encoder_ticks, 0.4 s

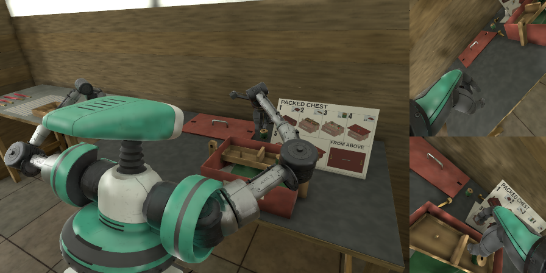R joints 117 37 -83 80 73 -80 42, 672 -162 1010, -2 -1 -100, 100 1 -2, 59, tips 14 10 124, 24 84 125, 6 84 125, -10 40 66, -22 39 59. L joints 135 100 -80 121 102 -90 10, 401 380 1053, 0 0 -100, -97 26 0, 8, tips 15 -30 124, 15 -63 126, 6 -43 74, -10 -40 66, -22 -40 59. Torso joints 147. Base. Camera -276 -453 1499, 76 46 -47, 49 -87 -6
3384,2470,1108,2954,2876,1135,2528,59,14,10,124,24,84,125,6,84,125,-10,40,66,-22,39,59,3581,3185,1143,3428,3204,1022,2160,8,15,-30,124,15,-63,126,6,-43,74,-10,-40,66,-22,-40,59,147,0,0,2048

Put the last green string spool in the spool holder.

3375,2341,1112,2861,2844,1140,2566,60,15,9,124,24,84,125,6,84,125,-10,40,66,-21,39,59,3582,3185,1144,3429,3204,1022,2161,8,15,-31,124,15,-63,126,6,-43,73,-10,-40,66,-22,-40,60,146,0,0,2048
